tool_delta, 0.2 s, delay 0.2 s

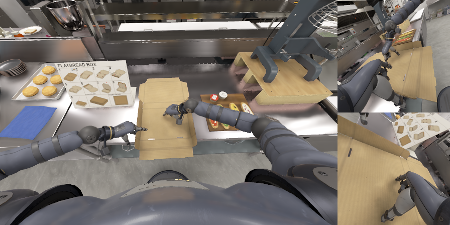R 16 664 385, 0 100 0, -88 0 48, 74, tips 15 -14 122, 14 105 124, 6 44 74, -10 41 66, -22 39 60. L -168 587 228, 32 95 -1, -73 24 -63, 72, tips 15 12 123, 15 -106 124, 6 -44 74, -10 -40 66, -21 -39 60. Base. Head -4 57. Camera 677, 0 84 55, 100 0 0

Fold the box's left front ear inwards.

R500498510502500500485t501503501i501501500m500499500r500500500l500500500 L498499501500501500499t500500500i500501500m500500501r500500501l501500500 B500500500
